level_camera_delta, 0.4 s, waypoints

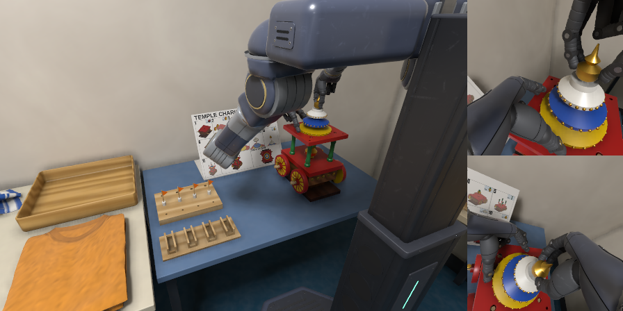R 321 303 928, 0 100 1, 13 -1 99, 24, tips 13 27 124, 24 67 125, 6 64 125, -10 43 56, -22 42 51. L 271 400 955, 60 76 -24, -45 7 -89, 96, tips 17 10 123, 24 -103 125, 6 -107 125, -10 -40 66, -22 -39 60. Base. Camera 625, -1 49 87, 100 2 0

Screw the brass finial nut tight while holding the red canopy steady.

R499500501498450499513t500493500i500507500m500510500r500498502l500499502 L501507498499501501490t500498500i500498498m498503501r500500500l500501500 B500500500
